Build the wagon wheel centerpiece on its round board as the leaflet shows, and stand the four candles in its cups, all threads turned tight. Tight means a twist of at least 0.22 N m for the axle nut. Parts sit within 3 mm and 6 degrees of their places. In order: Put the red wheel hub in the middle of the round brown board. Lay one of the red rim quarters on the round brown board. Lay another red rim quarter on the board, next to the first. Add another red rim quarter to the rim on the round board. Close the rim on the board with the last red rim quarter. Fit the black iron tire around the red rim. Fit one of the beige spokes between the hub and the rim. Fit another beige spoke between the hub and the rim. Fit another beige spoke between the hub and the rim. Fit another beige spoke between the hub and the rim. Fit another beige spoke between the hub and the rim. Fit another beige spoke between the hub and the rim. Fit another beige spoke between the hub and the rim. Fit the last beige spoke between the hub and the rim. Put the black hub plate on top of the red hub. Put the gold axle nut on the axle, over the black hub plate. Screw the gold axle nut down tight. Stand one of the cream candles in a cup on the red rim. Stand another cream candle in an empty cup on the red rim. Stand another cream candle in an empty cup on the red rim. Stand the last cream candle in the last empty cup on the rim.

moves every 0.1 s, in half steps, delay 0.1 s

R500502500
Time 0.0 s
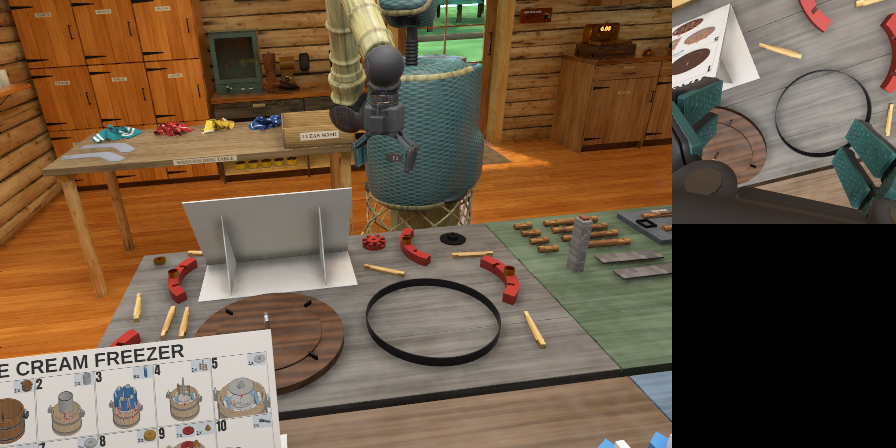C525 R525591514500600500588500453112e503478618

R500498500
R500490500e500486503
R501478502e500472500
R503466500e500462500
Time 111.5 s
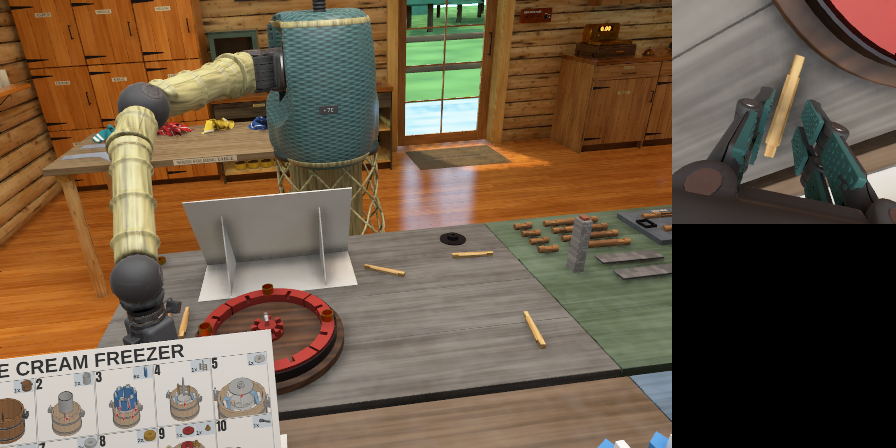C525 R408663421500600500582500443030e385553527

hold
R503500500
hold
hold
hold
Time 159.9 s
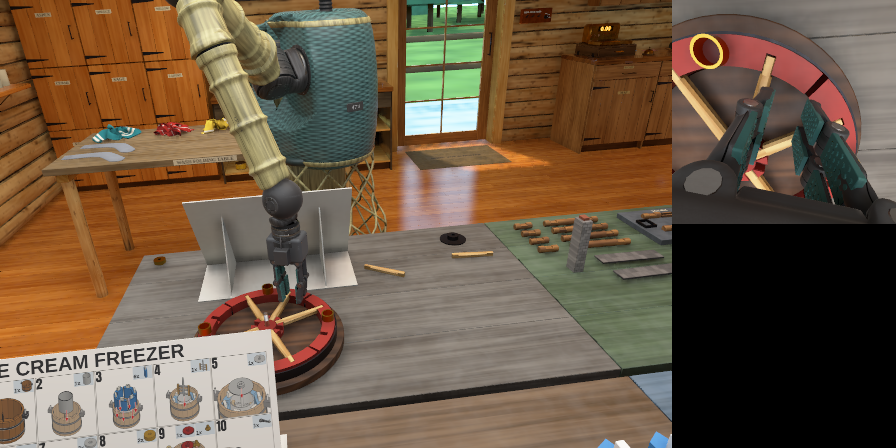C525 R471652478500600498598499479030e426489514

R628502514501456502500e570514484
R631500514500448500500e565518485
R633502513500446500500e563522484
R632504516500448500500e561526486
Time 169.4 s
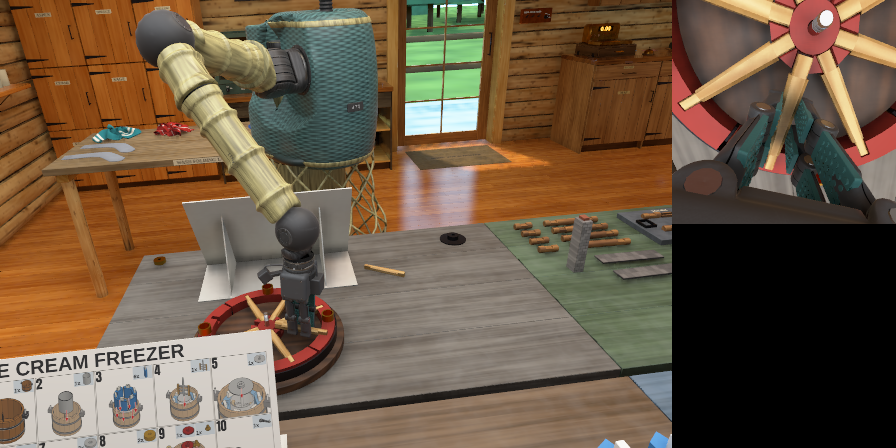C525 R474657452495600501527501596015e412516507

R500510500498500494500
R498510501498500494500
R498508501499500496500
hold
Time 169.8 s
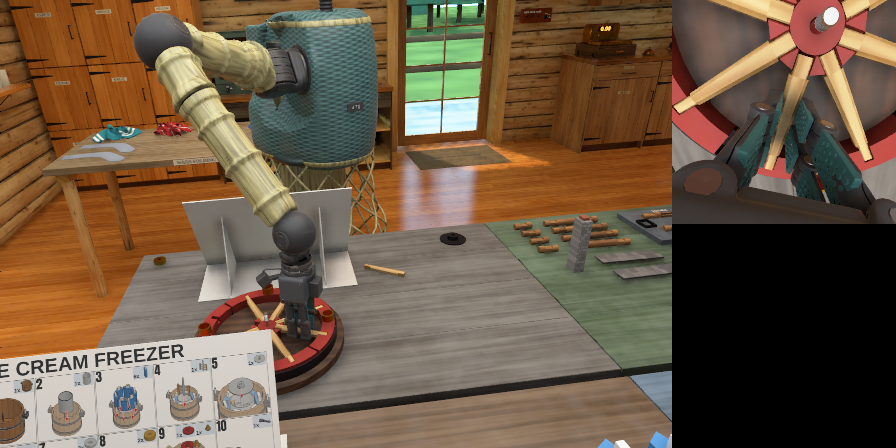C525 R474659452498600500528501596015e411517507

hold
R501500502500500500515
hold
R501498502
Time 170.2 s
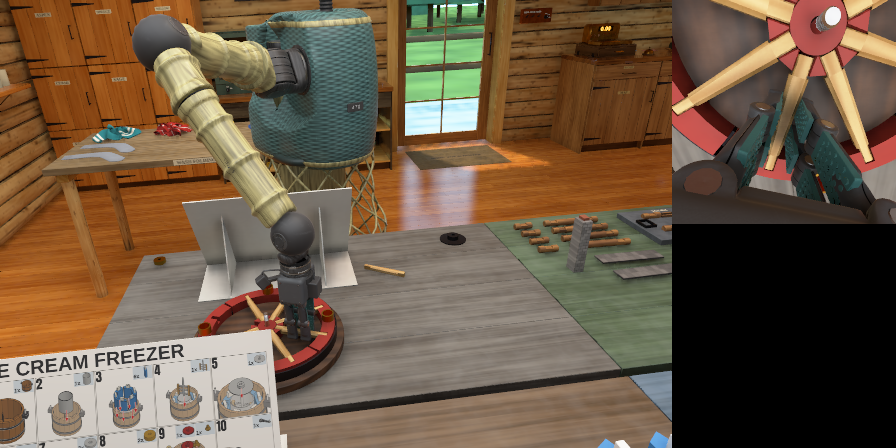C525 R474660452499600500527500596020e410518507

R501494502
R504474502e486488508
R511454502500502500500
R535444504500514500500
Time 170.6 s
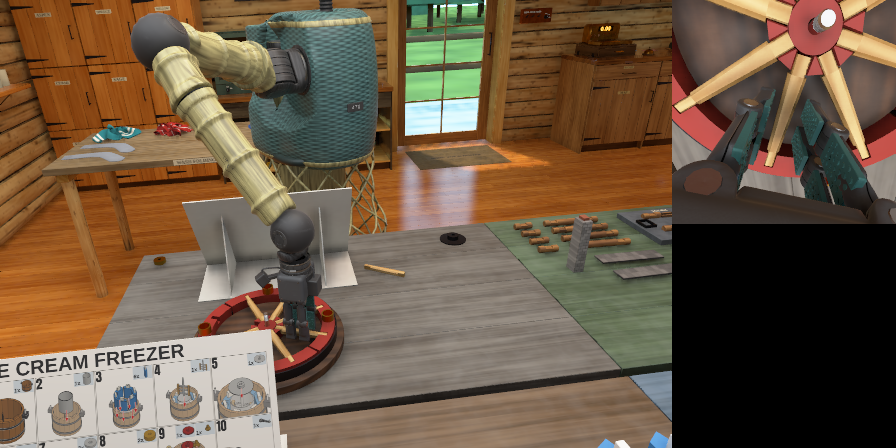C525 R474659452499600500527500596030e409516508

R561448510500530500500
R584468514500550500500e567464494
R594490514500568500500e588472488
R594500514500576500500e599476487
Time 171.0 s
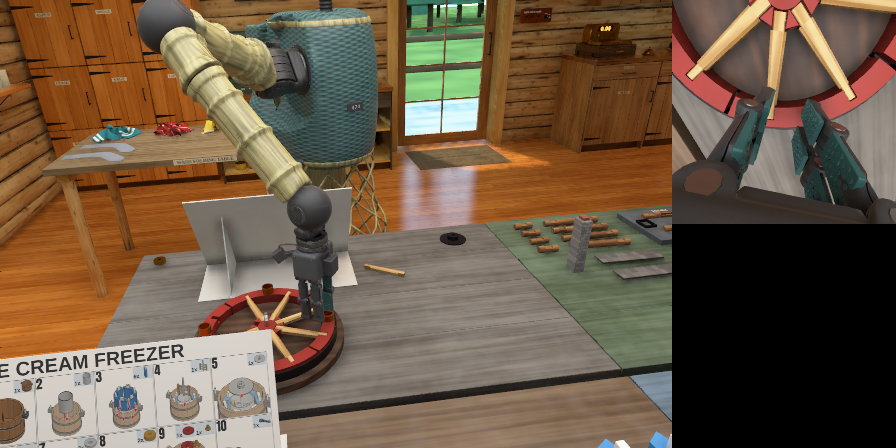C525 R483647453500600500543500590030e416508508

R591502513500578500500e600476492
R592502515500580500500e601478496
R589502517500580500500
R590500519499580498500
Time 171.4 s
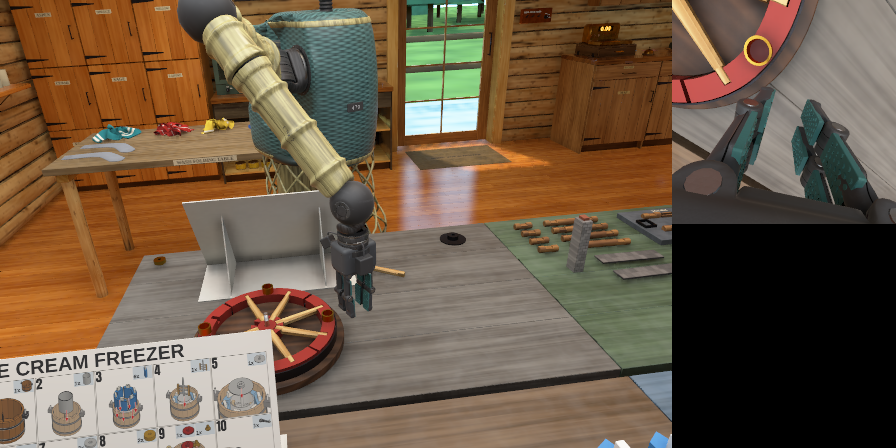C525 R506647457499600500589501546030e439504506

R588502526499578498500
R580504536500578500500e599476517
R574506548500578500500e596474524
R558510564500580500500
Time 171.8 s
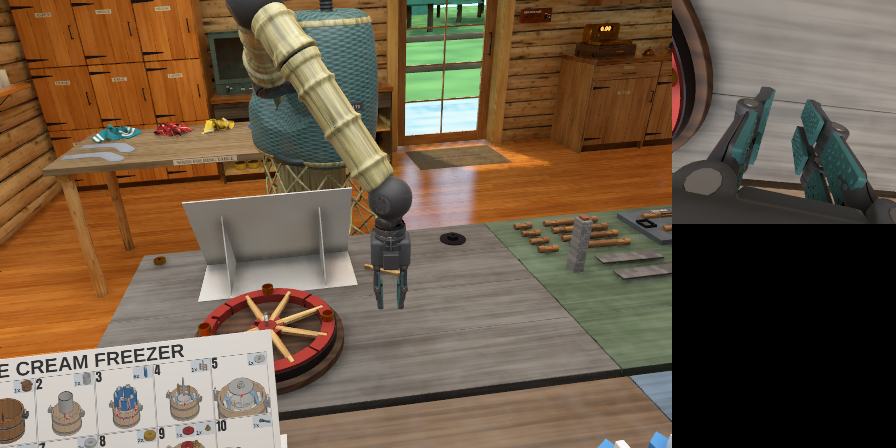C525 R525647462500600500599500487030e463499508

R543512577500580500500
R526512584499580498500
R509514587500578500500e581458550
R494514588500578500500e572462552
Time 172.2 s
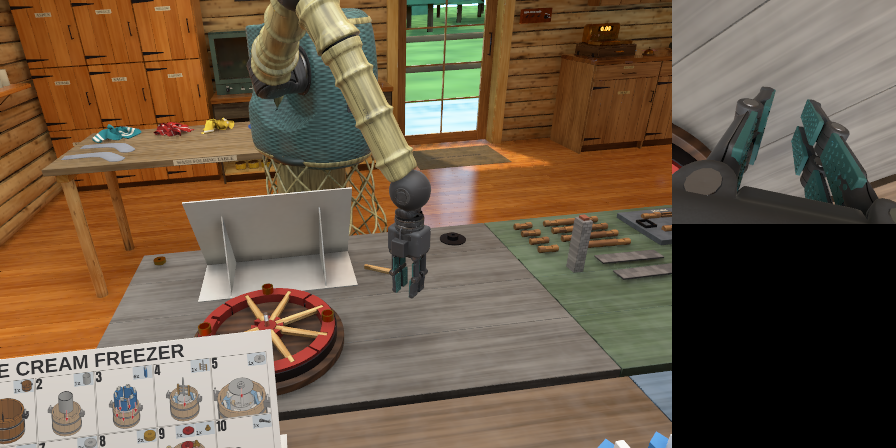C525 R536650478500600499573499432030e486491517

R484516588500578500500
R480514588500578500500
R480514588500578500500
R481516590501578502500
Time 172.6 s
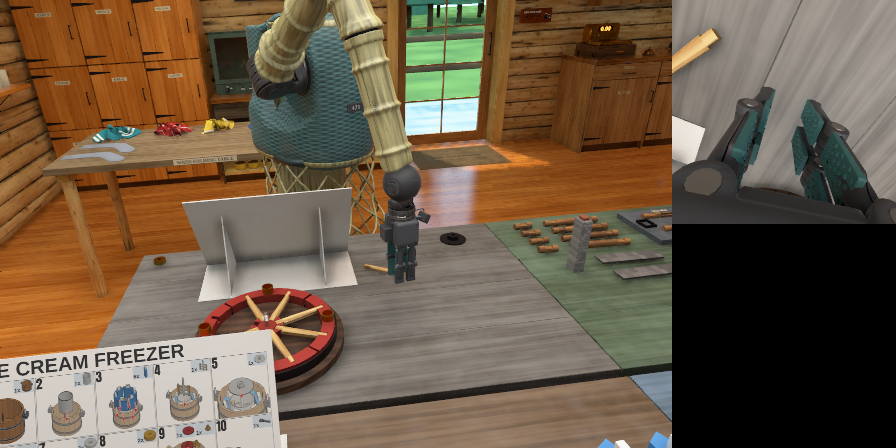C525 R534652495501600499529499404030e502484529

R478518590503576500500
R477524598502566499500
R479528597500548500500
R484534571501528502500
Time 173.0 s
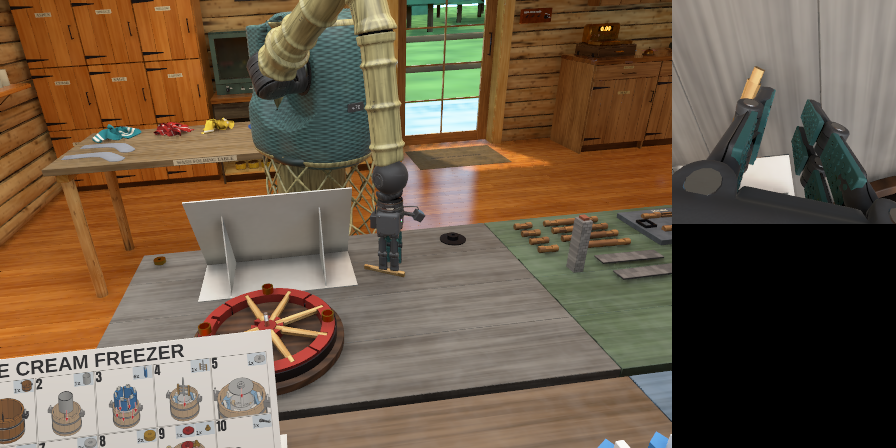C525 R529656518501600499466499406030e514482538

R491538536
R497528512
hold
hold
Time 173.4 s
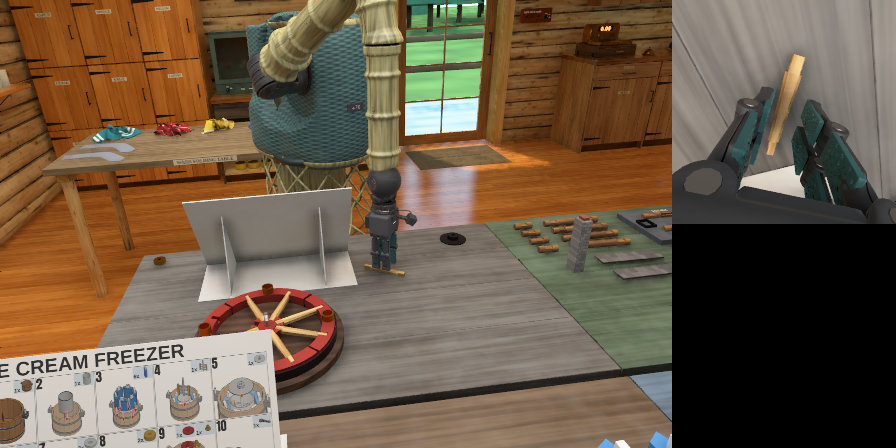C525 R527663528500600499454500411030e520487539

hold
hold
R500508500
R501512502
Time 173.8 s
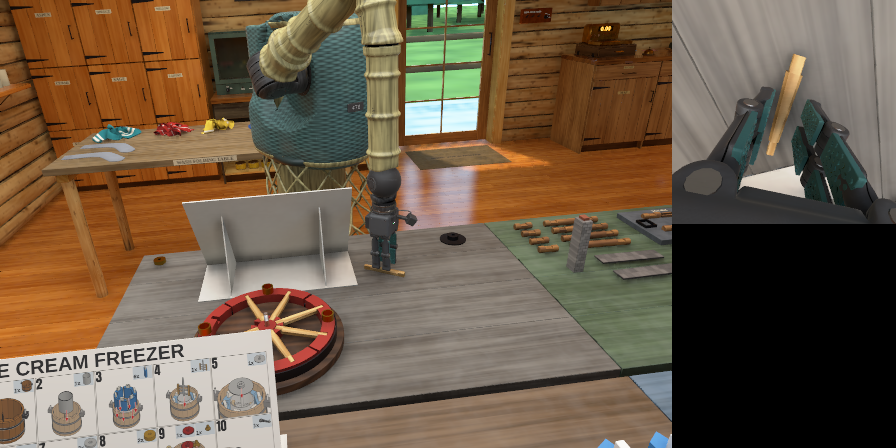C525 R527663528500600500455500411030e519487539

R501512502
R501510502500498500500
R501512502
R501512502
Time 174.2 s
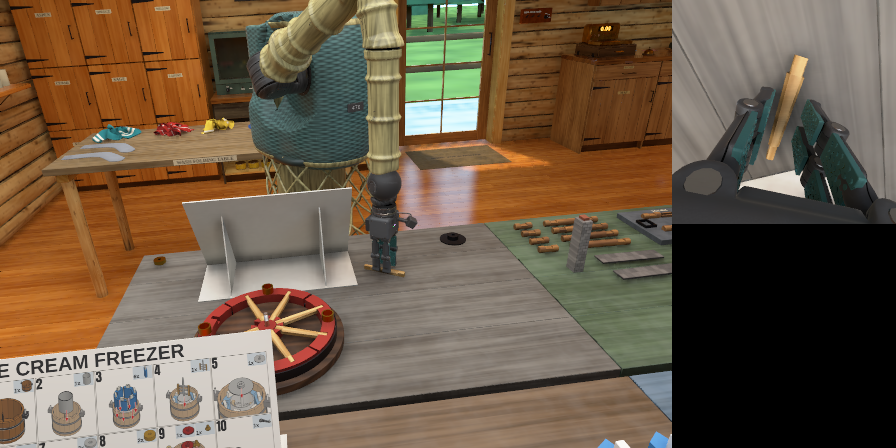C525 R527665529500600500455500411030e520489538

R500512500
R498512501
R500512503
R501510502
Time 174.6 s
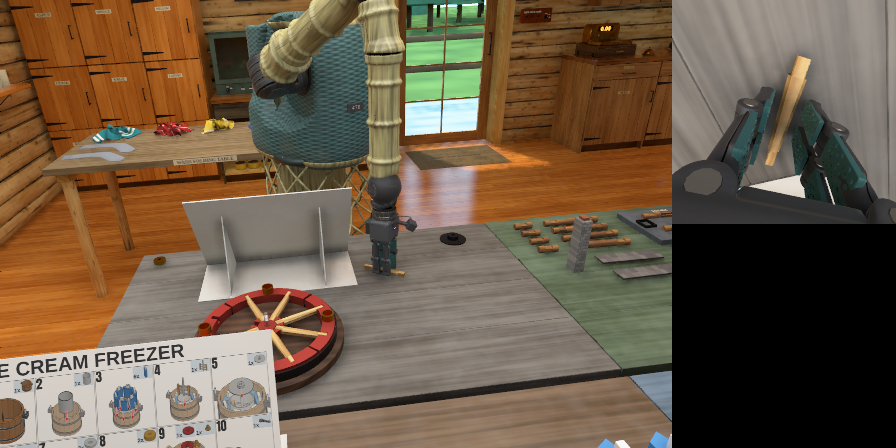C525 R527668529500600500456500410030e521491537

hold
R500504500
hold
hold
hold
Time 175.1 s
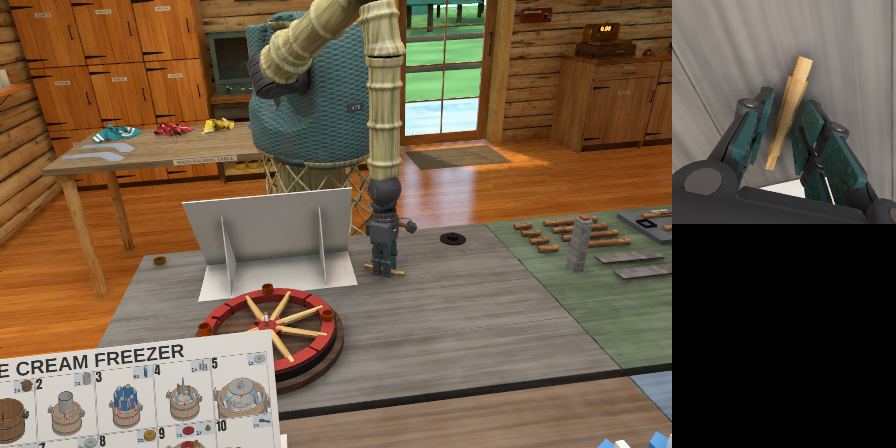C525 R527669529500600500456500410030e521492536

hold
R498502501
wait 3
R500502500500500500480
R500500500
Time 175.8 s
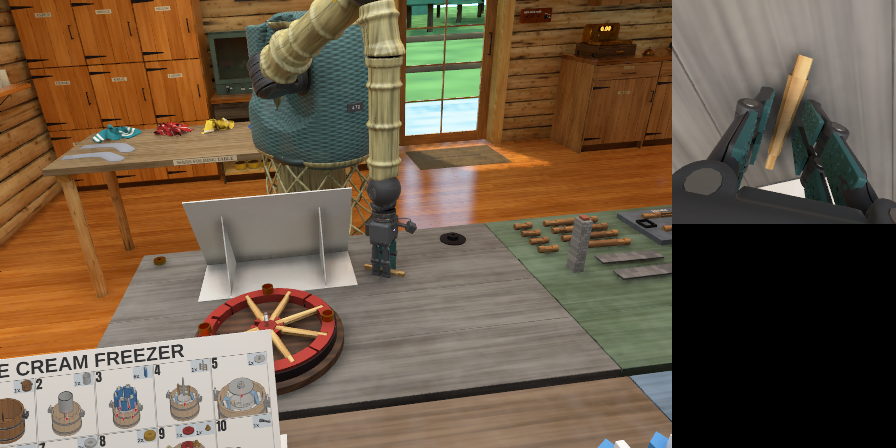C525 R527669529500600500456500410030e521492536

hold
R501498502
hold
R500496500500500500495
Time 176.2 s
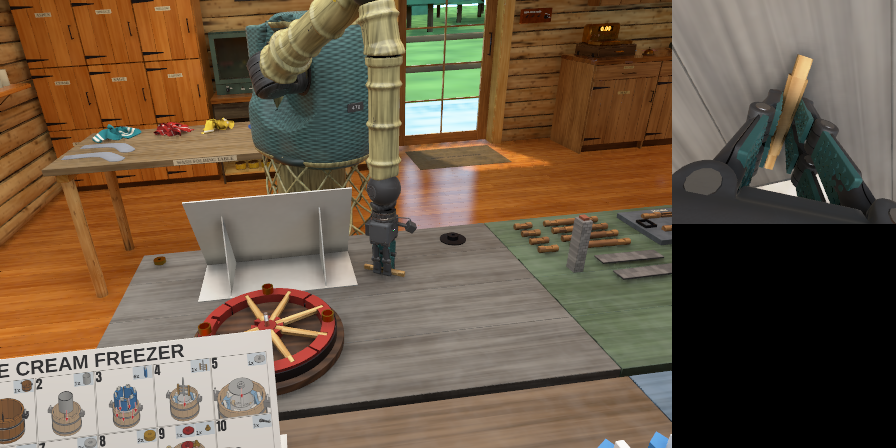C525 R527668529500600500456500410015e521492536

R501480494500500500504
R501462484
R504456460
R508460435
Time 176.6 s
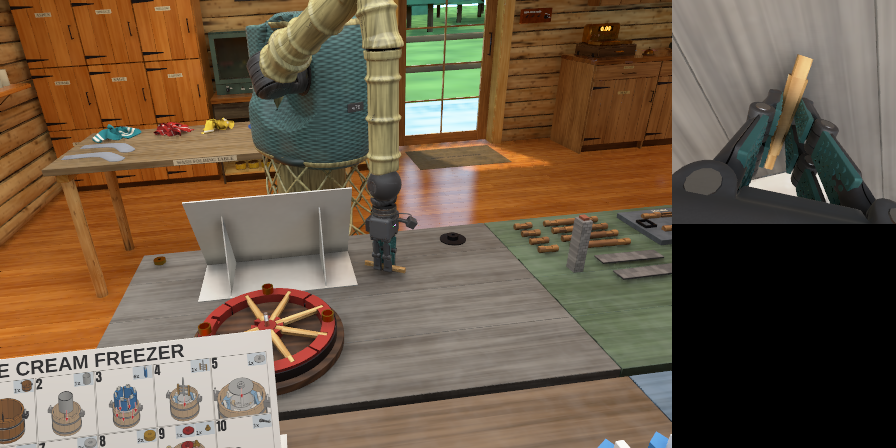C525 R527665528500600500456500410015e519487538

R512464407500498500500
R514464389499496498500
R512462380499494498500
R507462379499494498500e450492472
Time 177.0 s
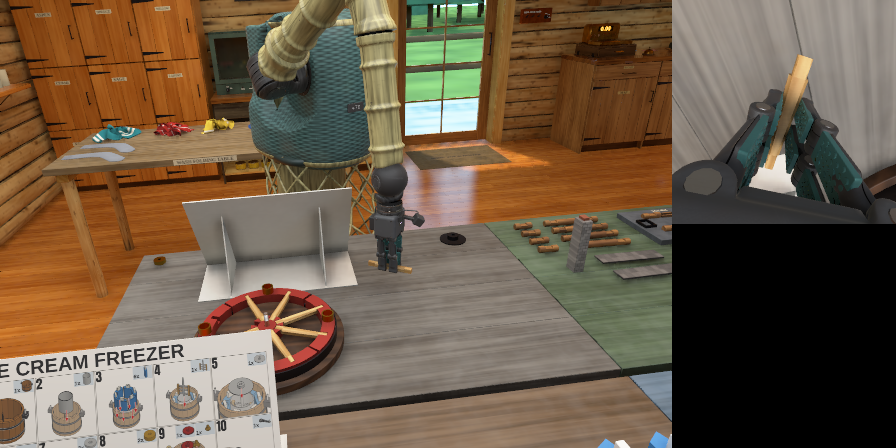C525 R529655508500600500457500410015e512482536

R490464384499494498500e442494468
R468466387498494497500e434494466
R437472402498494497500e421492466
R411478421497494500500e411490466
